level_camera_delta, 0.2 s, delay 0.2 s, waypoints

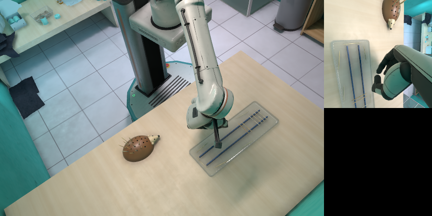R 104 879 482, 56 80 22, -82 49 28, 0, tips 24 53 155, 26 81 157, 9 62 105, -14 57 94, -30 55 84. Base. Camera 954, -9 83 55, 99 11 0

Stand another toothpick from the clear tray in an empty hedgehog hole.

R515504503491485507501t500500500i500500500m500500500r500500500l499500500 B500500500
